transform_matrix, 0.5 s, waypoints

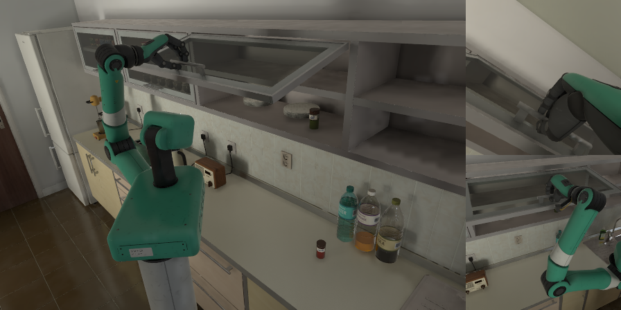R 481 -18 955, 49 -58 -65, 42 -49 76, 13, tips 21 41 153, 29 74 155, 6 74 155. Camera -739 -195 1163, 90 1 -45, -3 -100 -7
matrix: 0.764 0.418 0.492 0.481 0.645 -0.492 -0.584 -0.018 -0.002 0.764 -0.645 0.955; gripper: 0.013; thumb: 0.021 0.041 0.153; index: 0.029 0.074 0.155; middle: 0.006 0.074 0.155

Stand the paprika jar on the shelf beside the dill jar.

matrix: 0.804 0.218 0.553 0.418 0.575 -0.523 -0.629 0.033 0.152 0.824 -0.546 0.949; gripper: 0.058; thumb: 0.021 0.018 0.154; index: 0.030 0.097 0.155; middle: 0.005 0.097 0.154
